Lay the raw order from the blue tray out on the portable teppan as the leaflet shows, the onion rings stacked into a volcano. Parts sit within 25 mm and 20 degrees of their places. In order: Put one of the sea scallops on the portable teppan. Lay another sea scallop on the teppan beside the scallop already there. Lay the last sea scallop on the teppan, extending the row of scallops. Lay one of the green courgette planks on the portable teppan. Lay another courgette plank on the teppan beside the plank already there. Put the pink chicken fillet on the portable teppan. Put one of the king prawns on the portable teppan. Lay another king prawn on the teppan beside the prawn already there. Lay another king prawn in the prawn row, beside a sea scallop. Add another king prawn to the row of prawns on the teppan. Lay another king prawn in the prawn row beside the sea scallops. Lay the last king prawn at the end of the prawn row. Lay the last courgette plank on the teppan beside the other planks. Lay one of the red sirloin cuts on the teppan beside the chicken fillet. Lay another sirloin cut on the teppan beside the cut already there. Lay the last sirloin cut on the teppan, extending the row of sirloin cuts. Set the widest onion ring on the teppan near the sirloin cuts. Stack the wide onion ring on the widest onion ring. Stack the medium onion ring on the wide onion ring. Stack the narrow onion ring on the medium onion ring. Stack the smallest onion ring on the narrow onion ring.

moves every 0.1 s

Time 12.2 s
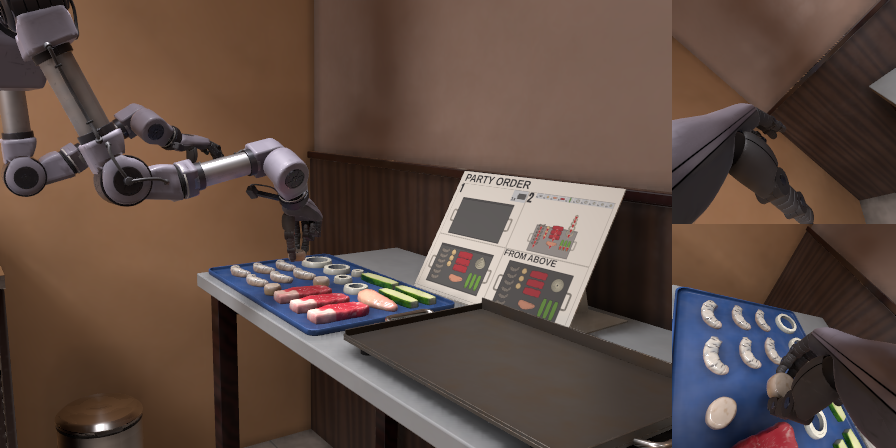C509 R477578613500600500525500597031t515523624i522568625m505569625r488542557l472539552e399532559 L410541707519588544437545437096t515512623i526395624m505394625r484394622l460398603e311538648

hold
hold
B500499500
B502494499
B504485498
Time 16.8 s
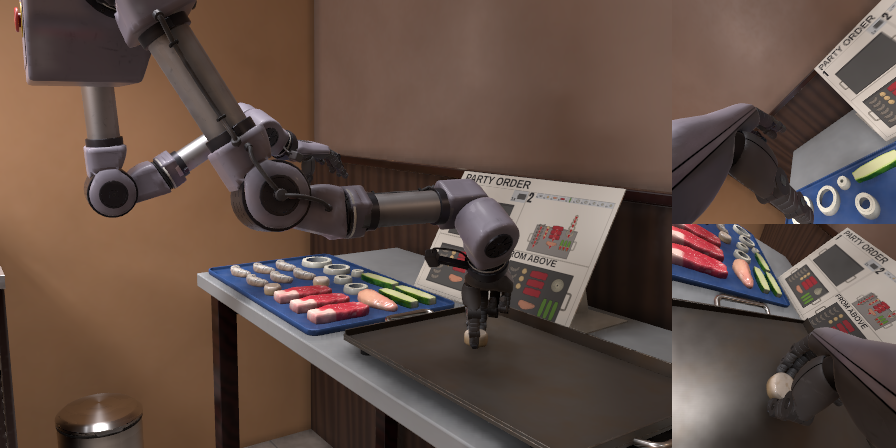C509 R556590512500600500525500597034t515521624i522569625m505570625r488542557l472539552e476527471 L492541622523588542432545443096t515512623i526395624m505394625r484394622l460398603e388538573

R500477500t500497500i500503500m500503500
R500472500t500496500i501506500m500506500r500499502l500499502
R499473500t500497500r500499505l500499504
R499483500i500504500r500498506l500499505
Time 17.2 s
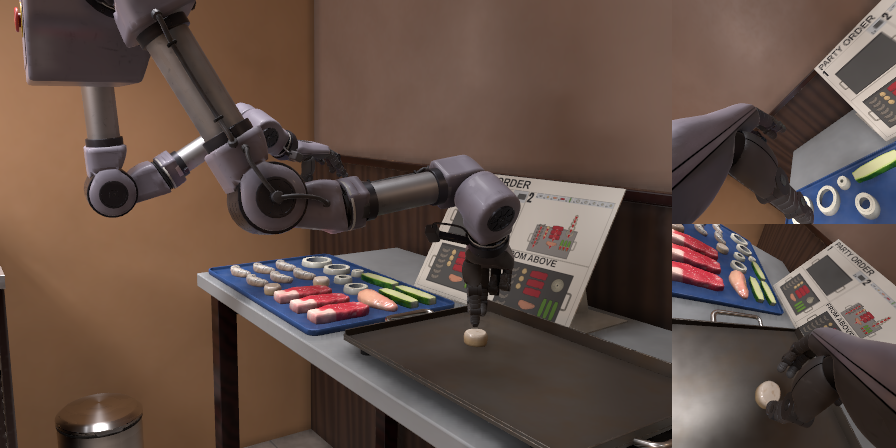C509 R556579512500600500525500597043t515517625i523574625m505575625r488541559l473538554e475528469 L492541622523588542432545443096t515512623i526395624m505394625r484394622l460398603e388538573

Rr500499505l500499504
Rr500499504l500499503
hold
R501500500l500500501
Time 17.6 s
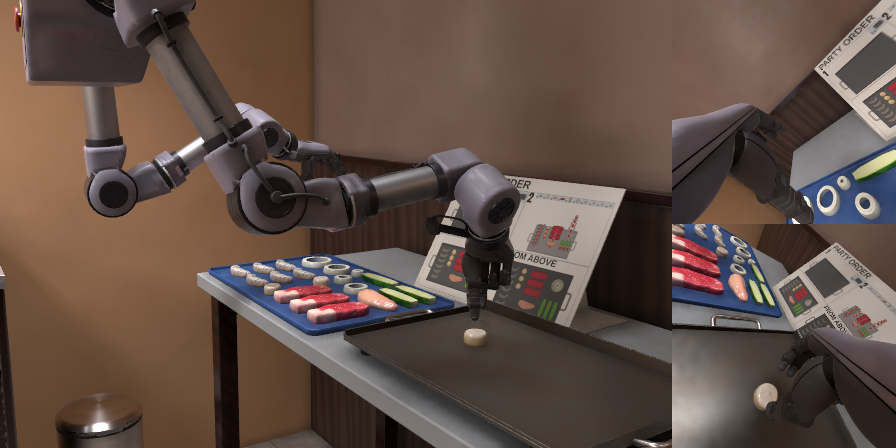C509 R556578512500600500525500597044t515517624i523576625m505576625r489540565l473537559e475528469 L492541622523588542432545443096t515512623i526395624m505394625r484394622l460398603e388538573

B498502506
B495505518
B492509531
B489513543
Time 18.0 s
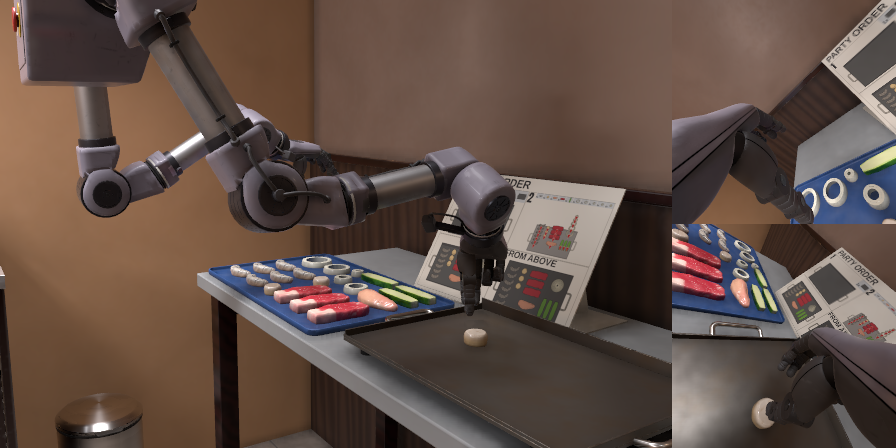C509 R554578520500600500521500598044t515517624i523576625m505576625r489540566l473537559e475528473 L485541627522588543434545440096t515512623i526395624m505394625r484394622l460398603e383538573

B486516554
B484517563
B482519570
B480520574
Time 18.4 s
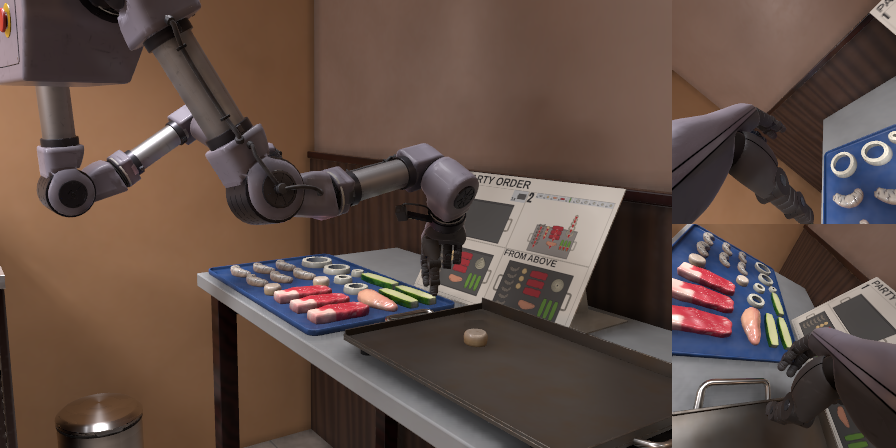C509 R541578551500600500503500600044t515517624i523576625m505576625r489540566l473537559e472528491 L454541644514588546446545429096t515512623i526395624m505394625r484394622l460398603e363538573

B479521576
B479521578
B480521575
B481519570
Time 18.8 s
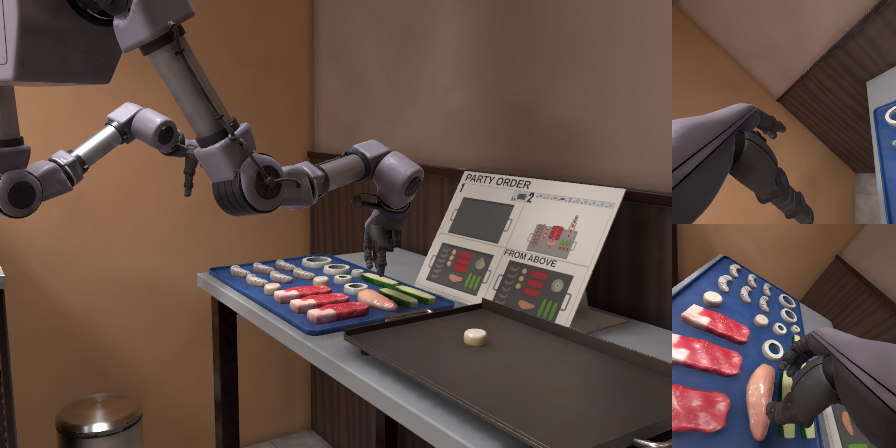C509 R517578586500600500480500598044t515517624i523576625m505576625r489540566l473537559e463528512 L411541657503588548464545419096t515512623i526395624m505394625r484394622l460398603e339538567

B483518565
B485515557
B488513546
B491510536
